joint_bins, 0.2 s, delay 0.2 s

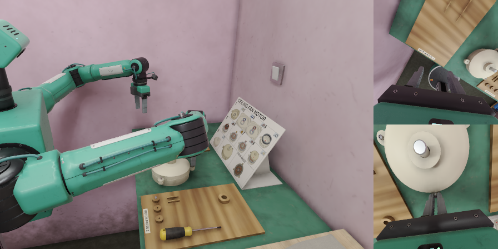R joints 98 4 -112 67 -73 73 -101, 669 45 61, 0 1 -100, 33 94 1, 8. L joints 100 62 -84 107 -81 103 -124, 539 348 231, -1 0 -100, 16 -99 0, 62. Torso joints 624. Base. Camera 207 -744 651, 43 80 -41, 88 -47 2

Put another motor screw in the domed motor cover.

127 128 127 127 127 127 128 17 128 128 128 128 128 128 128 143 128 128 128 128
